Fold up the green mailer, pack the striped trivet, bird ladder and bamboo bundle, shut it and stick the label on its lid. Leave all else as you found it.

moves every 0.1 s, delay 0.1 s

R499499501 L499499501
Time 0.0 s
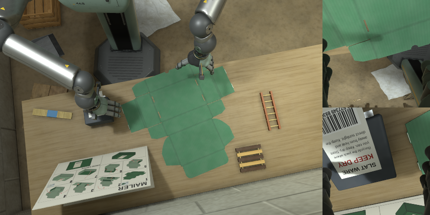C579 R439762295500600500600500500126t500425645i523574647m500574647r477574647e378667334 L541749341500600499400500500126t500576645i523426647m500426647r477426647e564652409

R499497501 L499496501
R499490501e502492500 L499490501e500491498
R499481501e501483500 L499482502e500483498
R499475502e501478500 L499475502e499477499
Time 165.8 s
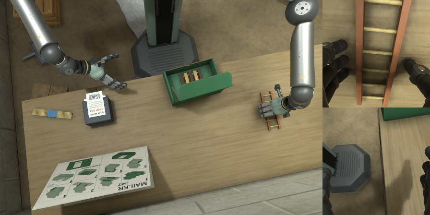C579 R455759340575564516521500402126t500425645i523574647m500574647r477574647e371685395 L637784302499600500598501518072t500547645i523456647m500457646r477455647e622684370

Lt500494500i500512500m500512500r500512500
Lt500494500i500512500m500512500r500512500
Lt500492500i500510500m500505500r500511500
Lt500490500i500505500m500505500r500505500
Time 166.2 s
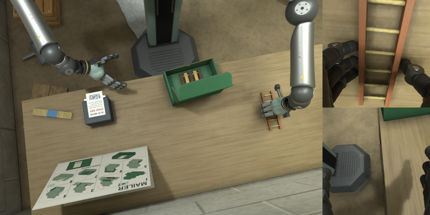C579 R455759340575564516521500402126t500425645i523574647m500574647r477574647e371685395 L637784302499600500598501518055t500542645i523469647m500469646r477468647e622684370

Lt500498500i500501500m500501500r500501500
Lt500492499i500504499m500505499r500504499
Lt500485498i500508498m500508498r500508498
Lt500482497i500510498m500510498r500510498
Lt500482497r500509498
Lt500481496i500510498m500510498r500510498
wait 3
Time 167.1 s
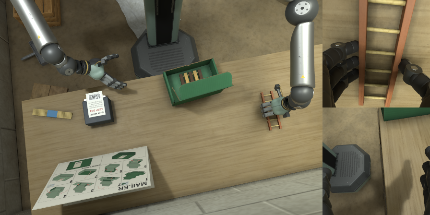C579 R455759340575564516521500402126t500425645i523574647m500574647r477574647e371685395 L637784302499600500598501518052t500540645i523470647m500470646r477469646e622684370

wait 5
L500493501
L500485502
L498475507501502499500
L493468515503506497500
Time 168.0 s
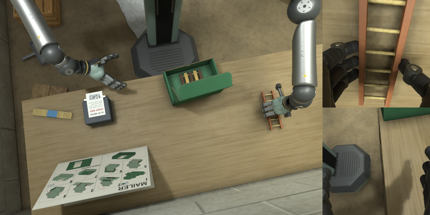C579 R455760340575564516521500402126t500425645i523574647m500574647r477574647e371685395 L637779302499600501599501517052t500540645i523470647m500470646r477469646e624680372

L483467530506514493500
L475470544509521489500
L472473550511524487500e504468510
L471474551511524487500e493462504
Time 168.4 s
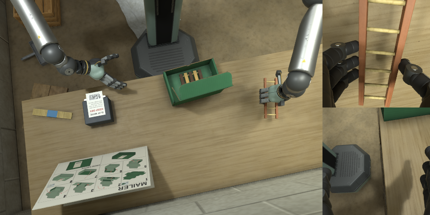C579 R455759340575564516521500402126t500425645i523574647m500574647r477574647e371685395 L627766319515598510598486489052t500540645i523470647m500470646r477469646e629666378

L471475551512524487500e483457500
L471475551512524487500e475456497
L472475551512524487500e467456495
L472475552512524487500e458455494
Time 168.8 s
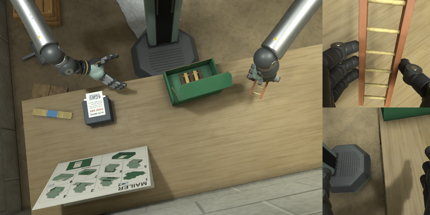C579 R455759340575564516521500402126t500425645i523574647m500574647r477574647e371684395 L614755340538591515583473452052t500540645i523470647m500470646r477469646e620647378

L471474553512524487500e449456495
L470476550511523488500e444461496
L465482538509521494500e449470498
L460490523507518501500e464481499
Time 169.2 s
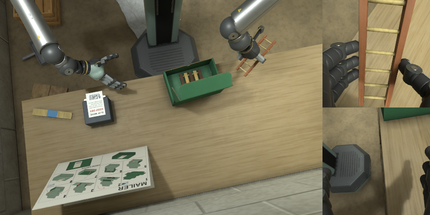C579 R454759340575564516521500402126t500425645i523574647m500574647r477574647e371685395 L600745359557581511557471423052t500540645i523470647m500470646r477469646e599630377

L457500506504513508500e482494498
L456506494502509513500e495501498
L456508488502508515500e504508495
L455508488501508515500e507512493
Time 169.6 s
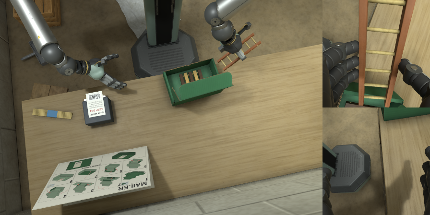C579 R455759340575564516521500402126t500425645i523574647m500574647r477574647e372685395 L581746358545589505546482413052t500540645i523470647m500470646r477469646e596629376

L455508488500507515500e504511493
L455508488500507516500e502510494
L455508488500507516500e502510493
L456508488500508515500
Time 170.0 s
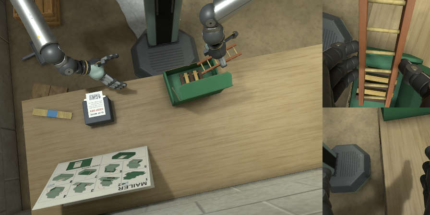C579 R455759340575564516521500402126t500425645i523574647m500574647r477574647e371685395 L561750352525597502539492408052t500540645i523470647m500470646r477469646e597634373

L456508488500508515500
L458508489500507515500
L465506490500506513500
L474504493500505510500
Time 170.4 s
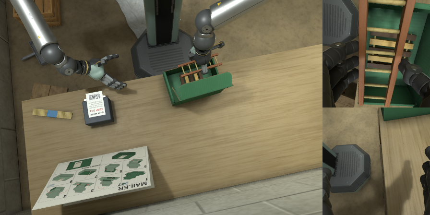C579 R455760340575564516521500402126t500425645i523574647m500574647r477574647e371684395 L542754346505600500530499405052t500540645i523470647m500470646r477469646e597640369

L486502497e498504497
hold
hold
hold
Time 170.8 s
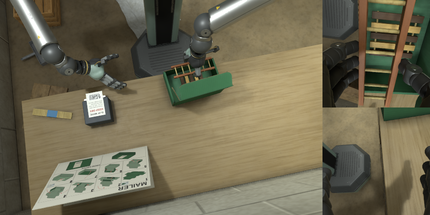C579 R455759340575564516521500402126t500425645i523574647m500574647r477574647e371684395 L538754345500600500528500404052t500540645i523470647m500470646r477469646e597641369

hold
hold
L501500501
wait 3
L503505494
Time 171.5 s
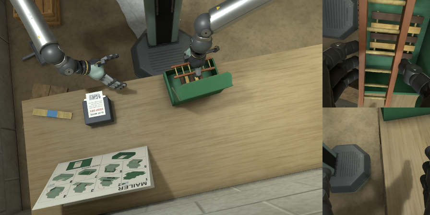C579 R455759340575564516521500402126t500425645i523574647m500574647r477574647e371684395 L538755345500600500528500404052t500540645i523470647m500470646r477469646e597641369

L505513487
L507520481
L507525478
L505527484
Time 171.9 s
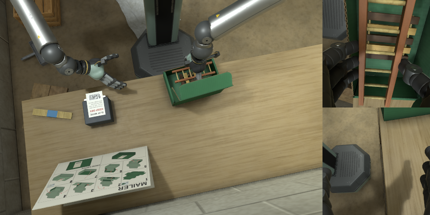C579 R455759340575564516521500402126t500425645i523574647m500574647r477574647e371685395 L541761338500600501528500404052t500540645i523470647m500470646r477469646e595647365

L503526493
L502526498e494517492
L501525500e495515493
L501521500
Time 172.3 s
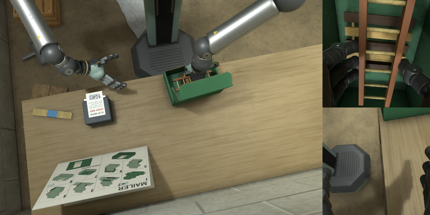C579 R455760340575564516521500402126t500425645i523574647m500574647r477574647e371685395 L542773334500600500528500404052t500540645i523470647m500470646r477469646e593655361

L501515501
L501508501
hold
hold
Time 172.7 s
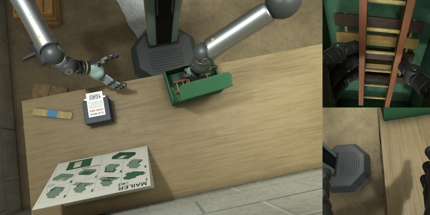C579 R455760340575564516521500402126t500425645i523574647m500574647r477574647e371685395 L542779334500600500528500404052t500540645i523470647m500470646r477469646e593658360

hold
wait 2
L501501501
L501503501
L500504501
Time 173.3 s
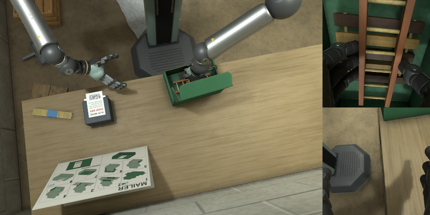C579 R455760340575564516521500402126t500425645i523574647m500574647r477574647e371685395 L542780334500600500528500404052t500540645i523470647m500470646r477469646e593659360

L500504501
L501504502
L501499501
hold
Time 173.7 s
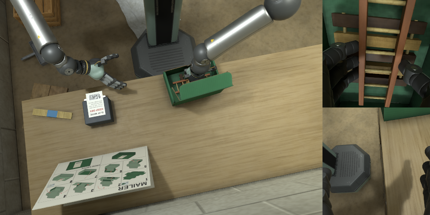C579 R455759340575564516521500402126t500425645i523574647m500574647r477574647e371685395 L542781334500600500528500404052t500540645i523470646m500470646r477470646e593659360

hold
hold
hold
hold
Rt500503500i500497500m500497500r500497500 Lt500490499i500505499m500505499r500505499
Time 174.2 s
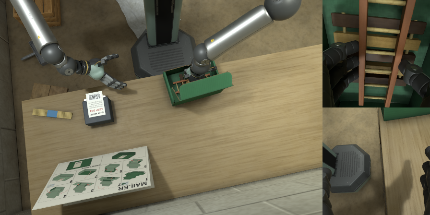C579 R455759340575564516521500402126t500425645i523573647m500573647r477573647e371685395 L542780334500600500528500404053t500540645i523470646m500470646r477469646e593659360

Rt500507500i500493500m500493500r500493500 Lt500499500i500501500m500501500r500501500
Rt500509500i500491500m500491500r500491500 Lt500501500i500499500m500499500r500499500
Rt500510500i500490500m500490500r500490500
Rt500509500i500490500m500490500r500490500 Lt500500499i500499500m500499500r500499500
Rt500508500i500489500m500489500r500490500 Lt500501500i500499500m500499500r500499500
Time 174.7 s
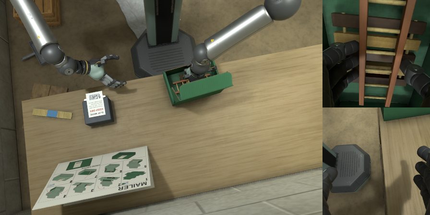C579 R455759340575564516521500402106t500437645i523561647m500561647r477561647e371685395 L542780334500600500528500404056t500542645i523468647m500468646r477468646e593659360

Rt500506500i500489500m500489500r500489500 Lt500504500i500495500m500495500r500495500
Rt500506500i500489500m500489500r500489500 Lt500508500i500489500m500489500r500486500
Rt500507500i500489500m500489500r500489500 Lt500509500i500486500m500486500r500485500
Rt500508500i500490500m500490500r500490500 Lt500506500
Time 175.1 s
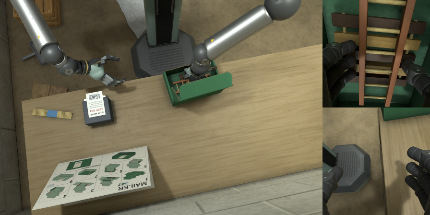C579 R455759340575564516521500402084t500445646i523546647m500546647r477546647e371685395 L542780334500600500528500404075t500550645i523457647m500457646r477455647e593659360

Rt500508499i500495500m500496500r500496500 Lt500502500
Rt500509499i500497500m500496500r500496500 Lt500499500m500498500r500499500
Rt500510500 Lt500498500
Rt500504500i500495499m500496499r500496499
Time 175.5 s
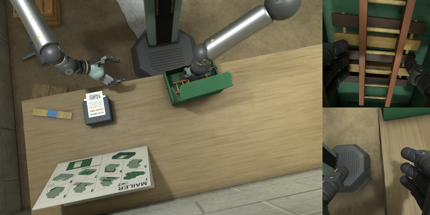C579 R455759340575564516521500402071t500453645i523542647m500542647r477542647e371685395 L542780334500600500528500404078t500550645i523454647m500454646r477453646e593659360

Rt500499500i500499500m500499500r500499500
Rt500500499
Rt500501500i500501500m500500501r500499500
Rt500512499i500494499m500494499r500494499
Rt500501500i500501500m500500499r500500499 L501495502
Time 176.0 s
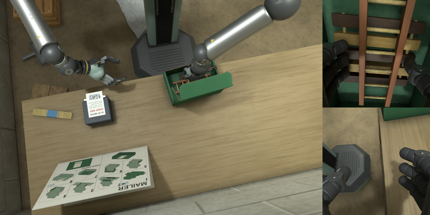C579 R455759340575564516521500402068t500455645i523540647m500540647r477540647e371685395 L542780334500600500528500404078t500549645i523454647m500454646r477453646e593659360

Rt500501500i500502500m500502500r500502500 L501485502
L501472502
Ri500501500 L500461503
L498457511
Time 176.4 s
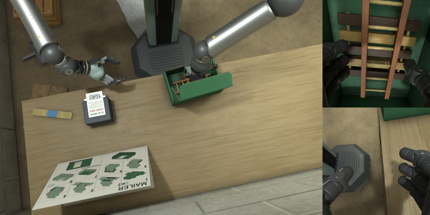C579 R455760340575564516521500402065t500458645i523541646m500541647r477540646e371685395 L542772334500600500528500404078t500549645i523454647m500454646r477453646e595652363

L494458525e507470515
L497466534502495501500e509476515
L505477534507485502500
R499498499498498501500 L514487526511478502500
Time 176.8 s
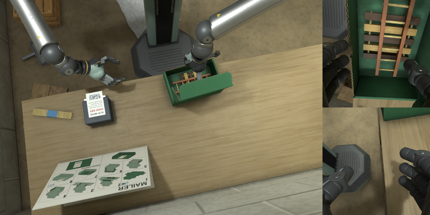C579 R454760340575564516521500402066t500458645i523541646m500541647r477541646e371685395 L540756345499600502533502406078t500549645i523454647m500454646r477453646e600643369

R495497495494494503500 L521495516512474503500
R489495491489488505500 L524501510513473503500
R483494489485483507500 L524503508513473503500
R480493488482481509500 L524502508513473503500
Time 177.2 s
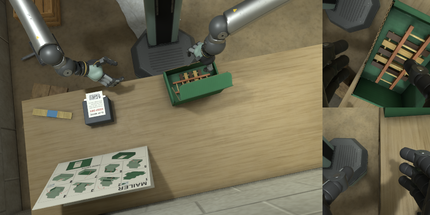C579 R451758337570570517533490406066t500458645i523541646m500541647r477541646e372684392 L549754352490598518566520427078t500549645i523454647m500454646r477453646e615648374

R479492487481480509500 L524502508513473503500e530514514
R479492487481479509500 L524502508513472503500
R479493487482480509500 L524502508512473502500
R479493487482480509500 L524502508512473502500
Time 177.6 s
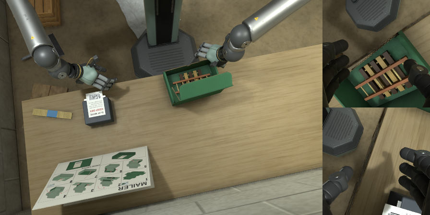C579 R441756330555582514561471426066t500458645i523541646m500541647r477541646e373683389 L558755355476592529587534465078t500549645i523454647m500454646r477453646e628655381

R479493487481480509500 L523502508512473503500
R479493487482479509500 L524502508512473503500
R477493487483478509500 L524502509512473503500
R476494487483478508500 L524502509512473503500e525515530
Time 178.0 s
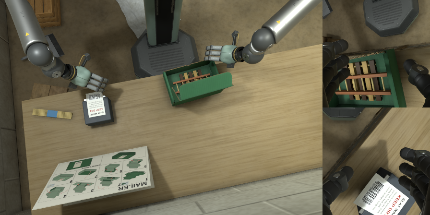C579 R431754324542591505583464458066t500458645i523541646m500541647r477541646e373682389 L568756358459585532591540510078t500549645i523454647m500454646r477453646e642663393

R474495487484477507500 L524502509513473503500
R473496487486476507500 L523501508512474503500
R472497487488475507500 L523502509512474503500
R473498488490477507500 L522503508512475502500
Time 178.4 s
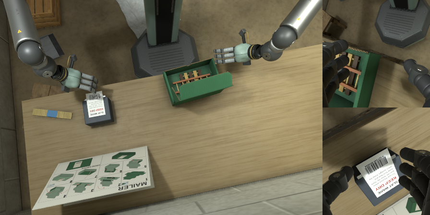C579 R419752317532595496595468498066t500458645i523541646m500541647r477541646e373682389 L578757362442577527576539552078t500549645i523454647m500454646r477453646e651670409

R478499490493481505500 L518502507509480502500
R480499493495483504500 L514501506507484502500
R481499493496484504500 L512501506507485501500
R477499491496481505500 L516501507509481502500
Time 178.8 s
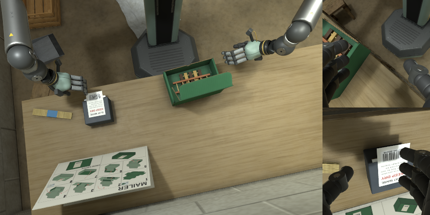C579 R409752313527596495593475529066t500458645i523541646m500541647r477541646e374680387 L585758364433572519556532577078t500549645i523454647m500454646r477453646e656675420

R471499489496476506500 L521501508511476503500
R467500489497473506500 L523502509512473503500
R465500488498472507500 L523502510512473502500
R465502488498472507500e514482475 L523502510512473502500
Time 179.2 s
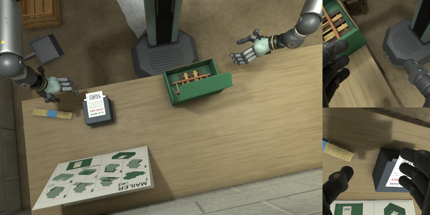C579 R396752307521598498578485561066t500458645i523541646m500541647r477541646e378674380 L594759367426567504522519596078t500549645i523454647m500454646r477453646e658681438

R464503488498472507500e515484475 L522502510512473503500
R463505488498472507500 L518501508510477503500
R462508488498472507500 L514501506508483502500
R460512488498473507500 L508500504505490501500
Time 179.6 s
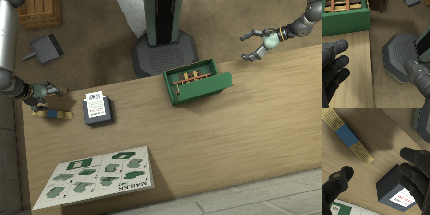C579 R380754301511599502547493588066t500458645i523541646m500541647r477541646e384669370 L603759370425565487486503599078t500549645i523454647m500454646r477453646e657685453

R459516489498474507500 L503500502
R465516491499479505500
R474513494499485504500e511511484
R485507497499491503500e505510492
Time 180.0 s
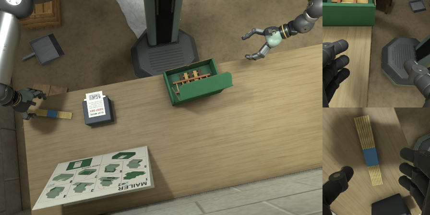C579 R364760296502600502515497599066t500458645i523541646m500541647r477541646e390671361 L604760371425565485480500598078t500549645i523454647m500454646r477453646e657686455

R494502501
hold
hold
hold
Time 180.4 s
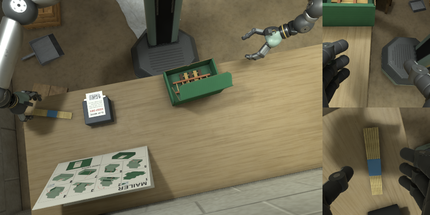C579 R361762296500600502509498600066t500458645i523541646m500541647r477541646e391672360 L604760371425565485480500598078t500549645i523454647m500454646r477453646e657686455

hold
hold
hold
L500499501
hold
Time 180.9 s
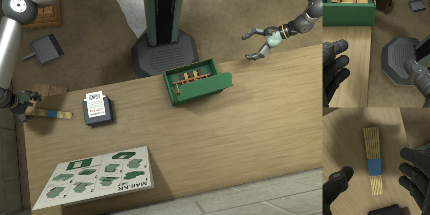C579 R361762296500600502509498600066t500458645i523541646m500541647r477541646e391672360 L604760371425565485480500598078t500549645i523454647m500454646r477453646e657686455

hold
R506504500
R512510499
R518515498 L500500501
R522518497
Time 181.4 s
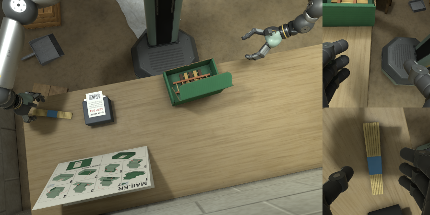C579 R366766295500600502510498600066t500458645i523541646m500541647r477541646e390674361 L604760371425565485480500598078t500549645i523454647m500454646r477453646e657686455

R522519497500501500500
R519519498e501512497
R512519498
R506519500
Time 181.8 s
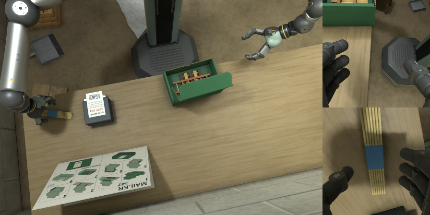C579 R373775293500600502511498599066t500458645i523541646m500541647r477541646e390678360 L604760371425565485480500598078t500549645i523454647m500454646r477453646e657686455

R503515500
R501511501
R500505502
hold
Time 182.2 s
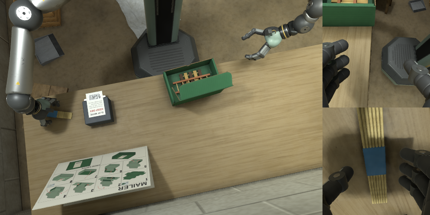C579 R374780293500600502510498599066t500458645i523541646m500541647r477541646e391680359 L604760371425565485480500598078t500549645i523454647m500454646r477453646e657686455

hold
hold
R500500501
R500502501
R500503502
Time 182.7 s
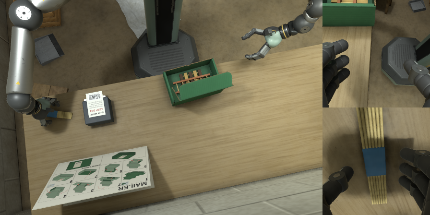C579 R374780293500600502510498599066t500458645i523541646m500541647r477541646e391681359 L604760371425565485480500598078t500549645i523454647m500454646r477453646e657686455

R500504502
R499505502
R500505501
R500504501
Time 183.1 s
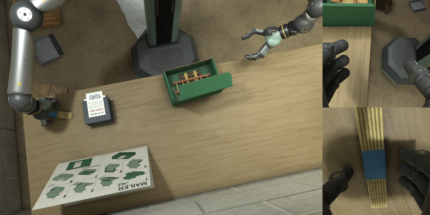C579 R374783293500600502510498599066t500458645i523541646m500541647r477541646e391682359 L604760371425565485480500598078t500549645i523454647m500454646r477453646e657686455

R500504501
R500504501
R500499501
hold
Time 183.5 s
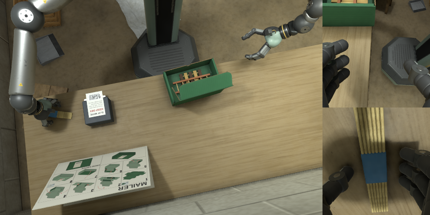C579 R374784293500600501510499599065t500458645i523541646m500541647r477541646e391682359 L604760371425565485480500598078t500549645i523454647m500454646r477453646e657686455

hold
hold
hold
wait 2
R501499501t500504500i500496500m500496500r500496500
